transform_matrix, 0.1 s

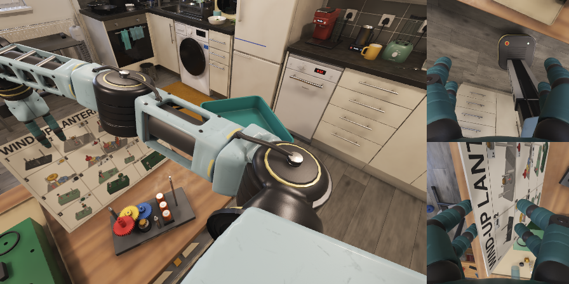R 671 -257 254, 11 -4 -99, -94 31 -12, 53, tips 18 -37 131, 19 31 131, -19 31 131, -19 -32 131. L 329 228 344, 0 0 -100, 0 -100 0, 112, tips 19 66 131, 19 -66 131, -19 -66 131, -19 66 131. Base. Head -65 44. Camera 89 -74 622, 30 -65 -70, -91 -42 0
right matrix: -0.315 -0.942 0.114 0.671 -0.949 0.312 -0.043 -0.257 0.005 -0.122 -0.993 0.254; gripper: 0.053; thumb: 0.018 -0.037 0.131; index: 0.019 0.031 0.131; middle: -0.019 0.031 0.131; ring: -0.019 -0.032 0.131
left matrix: 1.000 0.001 -0.001 0.329 0.001 -1.000 -0.001 0.228 -0.001 0.001 -1.000 0.344; gripper: 0.112; thumb: 0.019 0.066 0.131; index: 0.019 -0.066 0.131; middle: -0.019 -0.066 0.131; ring: -0.019 0.066 0.131
base: 0.000 0.000 0.000
head: -1.135 0.769

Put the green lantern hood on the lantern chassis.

right matrix: -0.314 -0.942 0.116 0.671 -0.949 0.312 -0.043 -0.256 0.004 -0.123 -0.992 0.253; gripper: 0.085; thumb: 0.018 -0.050 0.131; index: 0.019 0.050 0.131; middle: -0.019 0.050 0.131; ring: -0.019 -0.050 0.131
left matrix: 1.000 0.001 -0.001 0.329 0.001 -1.000 0.000 0.228 -0.001 0.000 -1.000 0.344
